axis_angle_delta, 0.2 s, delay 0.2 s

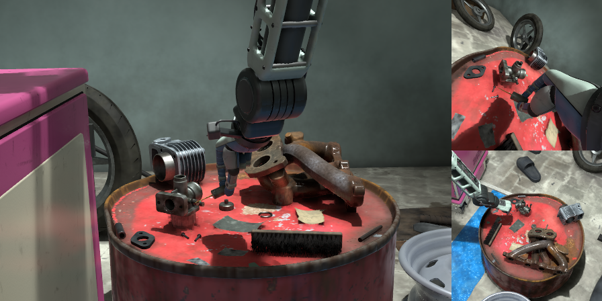R 730 -379 376, 8 10 -99, 92 37 12, 4, tips 13 29 104, 13 52 105, 6 38 53, -9 35 47, -18 35 43. Camera -194 -415 678, 97 4 -25, 3 -100 -3

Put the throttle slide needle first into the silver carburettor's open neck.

position: 1.9 2.4 5.2; rotation: -0.67 -0.52 0.52 25.3; gripper: 0.0; thumb: 0.1 1.1 -0.4; index: 0.2 -1.2 -0.4; middle: 0.0 0.0 0.0; ring: 0.0 0.0 0.0; little: 0.1 -0.1 0.1
